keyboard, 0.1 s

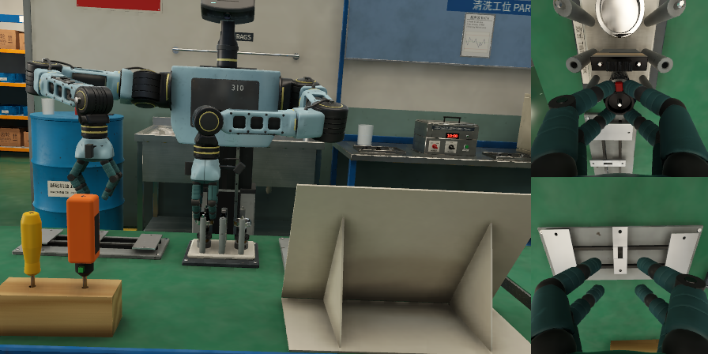R -397 289 1161, 0 100 0, 100 0 3, 39, tips 18 -28 131, 19 27 131, -19 27 131, -19 -27 131. L -128 319 1131, 0 100 0, 3 0 -100, 7, tips 19 11 130, 19 -12 130, -19 -12 131, -19 13 130. Base. Camera 415, 1 19 98, 100 -5 0

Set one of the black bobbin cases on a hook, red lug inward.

L> x7 thumb -1 3 2 index 1 -4 1 middle 1 -6 3 ring 1 5 2
